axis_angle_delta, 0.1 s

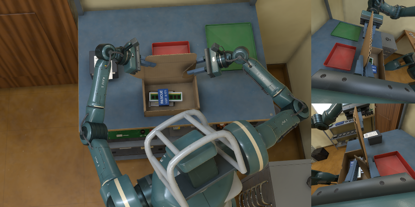R 446 -233 1039, 33 84 -42, 93 -37 -1, 29. L 514 -97 1081, -31 -76 -57, -93 37 1, 2. Base. Camera -75 190 2466, 29 -15 -94, -44 -90 1

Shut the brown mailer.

right position: 0.5 0.7 -0.1; rotation: 0.72 -0.09 -0.69 0.8; gripper: 1.0
left position: 0.0 -0.1 -0.3; rotation: 0.34 0.20 0.92 0.3; gripper: 0.0
base: 0.0 0.0 0.0
